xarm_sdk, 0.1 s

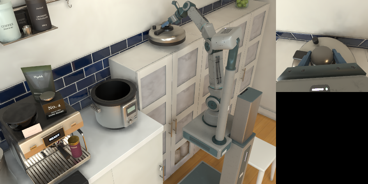R 599 -98 452, 76 20 -62, 25 -97 -1, 71. Camera -655 1303 1144, 62 -54 -56, -68 -73 -6
arm.set_servo_cartesian([599.3, -97.7, 451.7, -179.5, -51.5, 14.0])
arm.set_gripper_position(546)

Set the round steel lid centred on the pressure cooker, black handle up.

arm.set_servo_cartesian([597.5, -97.2, 454.6, -179.4, -51.8, 14.0])
arm.set_gripper_position(469)
